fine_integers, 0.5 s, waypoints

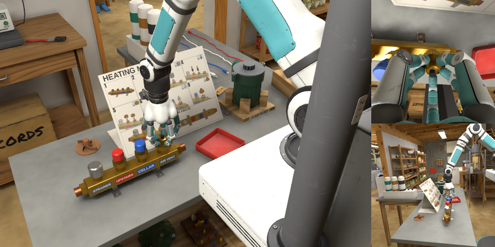R 534 105 117, 0 -1 -100, -77 -64 1, 29, tips 0 -24 146, 21 -6 145, 12 17 146, -14 18 146, -23 -9 146. Base. Camera -226 468 783, 70 -41 -59, -53 -85 -4
53381,10496,11682,28398,-13272,-18,2935,0,-2384,14580,2091,-595,14540,1213,1733,14569,-1391,1836,14613,-2277,-856,14645,0,0,0

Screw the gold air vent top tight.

53335,10523,11725,31301,2365,-44,3158,0,-2404,14671,2164,-652,14615,1333,1914,14629,-1429,1822,14605,-2339,-746,14642,-43,-35,-1
